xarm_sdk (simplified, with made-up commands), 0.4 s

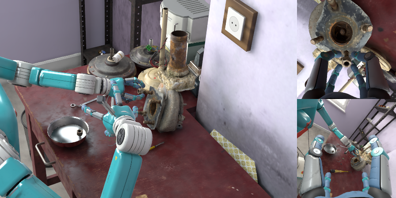R 372 -269 377, 16 94 -29, 96 -23 -19, 126, tips 0 -73 123, 72 0 123, 0 72 123, -72 0 123. L 652 60 130, 93 -22 -30, -29 7 -95, 36, tips 0 25 123, 25 0 123, 0 -24 123, -25 0 123. Camera -98 -1242 1227, 41 68 -60, 87 -49 5
right.set_servo_cartesian([372.0, -268.6, 376.6, -146.5, -69.7, 44.9])
right.set_gripper_position(850)
right.move_thumb(0.0, -72.5, 123.2)
right.move_index(72.4, 0.0, 123.3)
right.move_middle(0.0, 72.4, 123.3)
right.move_ring(-72.4, 0.0, 123.3)
left.set_servo_cartesian([651.6, 60.5, 130.4, -107.5, -0.2, -103.4])
left.set_gripper_position(240)
left.move_thumb(0.0, 24.6, 123.4)
left.move_index(25.2, 0.0, 123.4)
left.move_middle(0.0, -24.5, 123.3)
left.move_ring(-24.8, 0.0, 122.9)

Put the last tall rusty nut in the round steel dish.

right.set_servo_cartesian([372.0, -268.5, 376.8, -146.6, -69.7, 45.0])
left.set_servo_cartesian([651.8, 61.2, 131.2, -116.7, 48.1, -124.1])
left.set_gripper_position(245)
left.move_thumb(0.0, 24.5, 122.7)
left.move_index(25.0, 0.0, 123.5)
left.move_middle(0.0, -24.0, 123.0)
left.move_ring(-25.0, 0.0, 122.8)
